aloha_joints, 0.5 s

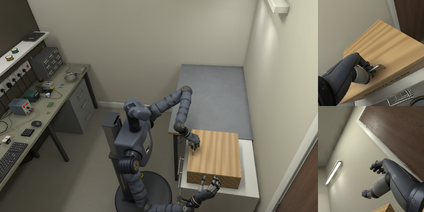R joints 18 21 7 103 131 -37 -21, 558 -214 289, 22 94 27, 67 -34 66, 73, tips 15 3 125, 21 91 125, 4 91 125, -13 91 122, -27 93 108. L joints 116 33 -101 131 73 -85 102, 433 72 169, 0 0 -100, -100 -5 0, 0, tips 15 -44 122, 22 -50 126, 5 -47 123, -13 -47 122, -27 -55 109. Torso joints 592. Base. Camera 521 -973 1517, -22 71 -67, 97 23 -7
[2.032, 0.579, -1.762, 2.282, 1.267, -1.482, 1.773, 0.00, 0.015, -0.044, 0.122, 0.022, -0.050, 0.126, 0.005, -0.047, 0.123, -0.013, -0.047, 0.122, -0.027, -0.055, 0.109, 0.319, 0.368, 0.114, 1.797, 2.293, -0.639, -0.365, 0.76, 0.015, 0.003, 0.125, 0.021, 0.091, 0.125, 0.004, 0.091, 0.125, -0.013, 0.091, 0.122, -0.027, 0.093, 0.108, 0.592, 0.000, 0.000, 0.000]

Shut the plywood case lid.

[2.034, 0.582, -1.759, 2.280, 1.272, -1.482, 1.767, 0.00, 0.016, -0.039, 0.123, 0.021, -0.058, 0.127, 0.005, -0.051, 0.124, -0.013, -0.051, 0.122, -0.027, -0.058, 0.109, 0.318, 0.368, 0.114, 1.799, 2.293, -0.638, -0.365, 0.76, 0.015, 0.003, 0.125, 0.021, 0.091, 0.125, 0.004, 0.091, 0.125, -0.013, 0.091, 0.122, -0.027, 0.093, 0.108, 0.592, 0.000, 0.000, 0.000]
